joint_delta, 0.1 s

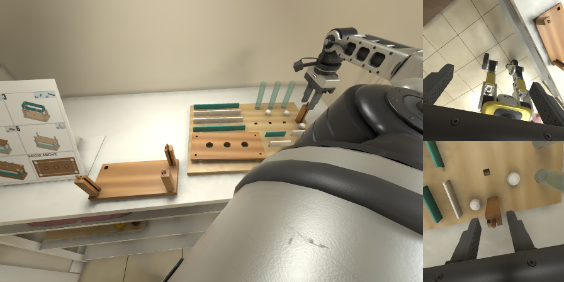R joints 102 115 -103 77 -95 87 -82, 159 -692 965, 0 0 -100, 70 -72 0, 38. L joints 144 40 -112 101 132 -98 56, 365 171 1254, 0 0 -100, 0 -100 0, 110. Torso joints 463. Base. Head -49 48. Camera 91 -59 1334, 44 -51 -74, -76 -65 0

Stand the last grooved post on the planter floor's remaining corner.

R525496432487502452497500 L500501500501500500500500
